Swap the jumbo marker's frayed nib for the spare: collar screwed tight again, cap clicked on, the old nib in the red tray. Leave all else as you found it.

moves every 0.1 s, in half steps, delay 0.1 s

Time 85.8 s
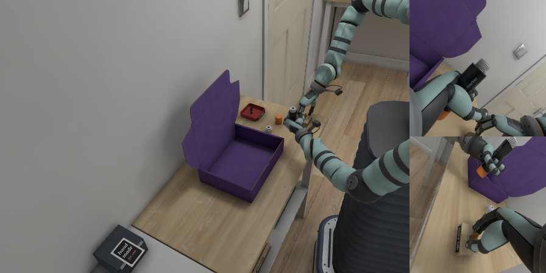C542 R585730521500600500408500462024t513521605i518558605m504558606e638626558 L567706499538495592592495462001t505484604i516470561m505471560e589681384

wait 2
R500496500t500507499i500496500m500494499
hold
Rt500506500i500495500m500495500
Rt500504500i500495500m500496500
Rt500504500i500495500m500496500
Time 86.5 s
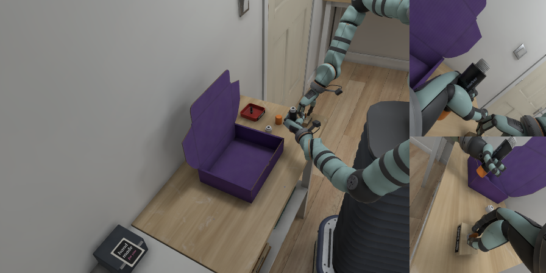C542 R585730522500600500408500462013t513527605i518553605m504552605e638626558 L567706499538495592592495462001t505484604i516470561m505471560e589681384

Rt500505500i500495500m500495500
Ri500495500m500496500
Rt500505500i500495500m500495500
Rt500501500i500498500m500499500
Rt500506498i500497499m500499499
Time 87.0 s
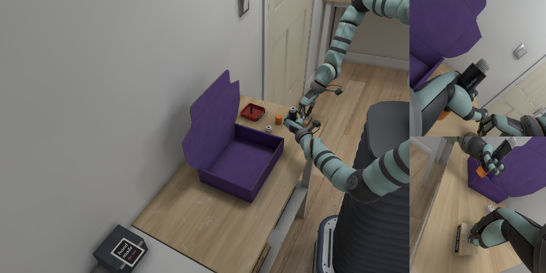C542 R585730522500600500408500462003t513531605i518547606m503547606e638626558 L567706499538495592592495462001t505484604i516470561m505471560e589681384

Rt501510496i499495497m500498498
Rt501512495i499494497m500497498
R501484497m500496498
R501462497t500507498i500495499
R502444499
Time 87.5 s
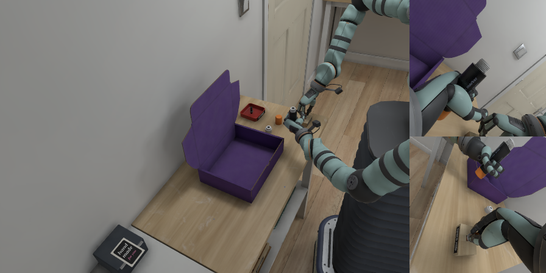C542 R585728522500600500408500462001t513533604i517547605m503547605e638625558 L567706499538495592592495462001t505484604i516470561m505471560e589681384

R501434497i500495498
R497438492500492500500
R491446487499478498500t501509497i499495498
R486448483498470497500t501510497
R482446478499468496500t501510496i499494498m501496498
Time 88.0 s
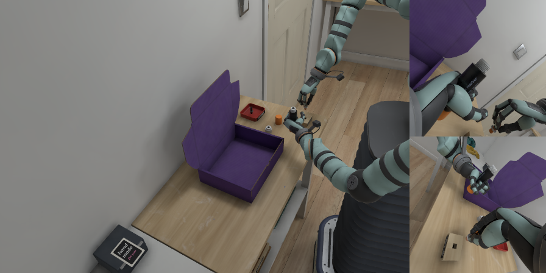C542 R583713520500600500412500452001t513533604i518546605m503547605e638611559 L567706499538495592592495462001t505484604i516470561m505471560e589681384

R478436469499468496500m501495498
R473424461498468497500
R470422453498474497500
R466424443499480496500
R461430437501486497500
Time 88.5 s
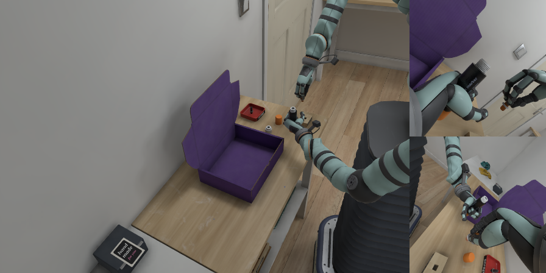C542 R576694510503600499429502430001t513533604i517546605m503547605e627593553 L567706499538495592592495462001t505484604i516470561m505471560e589681384

R458440432499492498500
R456448426498496497500
R454458423
R463474433
R478496454500502500500
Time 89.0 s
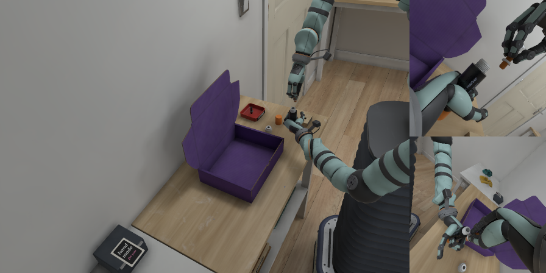C542 R564680491506600499433503426001t513533604i517546605m503547605e612579538 L567706499538495592592495462001t505484604i516470561m505471560e589681385

R491508477
R499504491
R502498499498500501500t499509497
hold
hold
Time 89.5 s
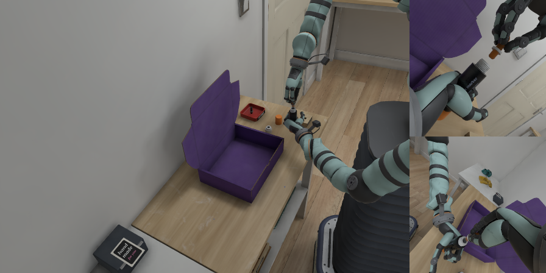C542 R562681487506600498433503426001t513533604i517546605m503547605e607579534 L567706499538495592592495462001t505484604i516470561m505471560e589681384

R502500499498500501500
R501502502496500505500
R502502503495500506500
R504502502495502503500
R503504501497502502500
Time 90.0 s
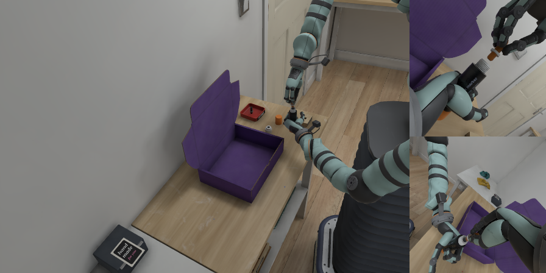C542 R561682487503600495432499426001t512533604i517546605m503547605e609582537 L567706499538495592592495462001t505484604i516470561m505471560e589681384

R503508498
R502508496
R502510496
R502510499
R502508499
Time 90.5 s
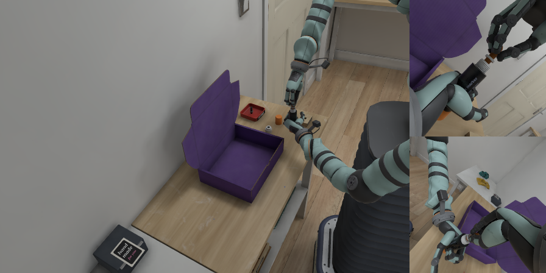C542 R562685487503600494432497427001t512533604i517546605m503547605e610586539 L567706499538495592592495462001t505484604i516470561m505471560e589681384

R503504498
hold
hold
R501498497t500507497i500496498m500496498
R501498497500498500500t500503499i500499499m500499499
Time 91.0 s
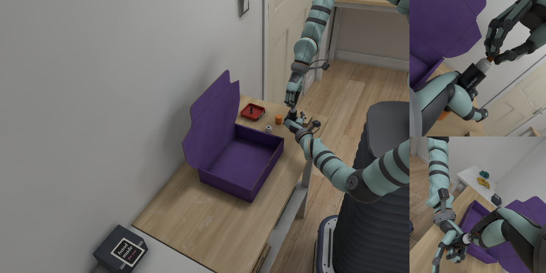C542 R562687487502600494432497427001t512533604i517546605m503547605e609587540 L567706499538495592592495462001t505484604i516470561m505471560e589681385

Rt500499500i500501500m500501500
Rt500499500i500501500m500502500
Rt500498500i500502500m500502500
Rt500498500i500502500m500503500
Rt500494500i500506500m500506500
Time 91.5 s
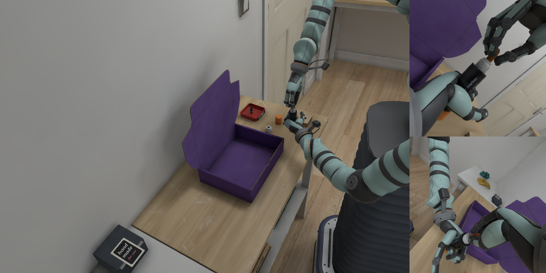C542 R562687487503600494433497426005t513530604i518548605m503549605e609588540 L567706499538495592592495462001t505484604i516470561m505471560e589681384

Rt500489500i500512500m500510500
Rt500485500i500516500m500514500
Rt500487500i500513500m500512500
hold
hold
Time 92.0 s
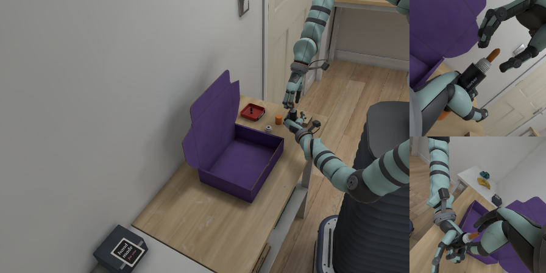C542 R562687487503600494433497426037t512515604i518565605m503565605e609588540 L567706499538495592592495462001t505484604i516470561m505471560e589681384

Rt500498500
R502494499
R502474499
R498456501
R487454509502502499500
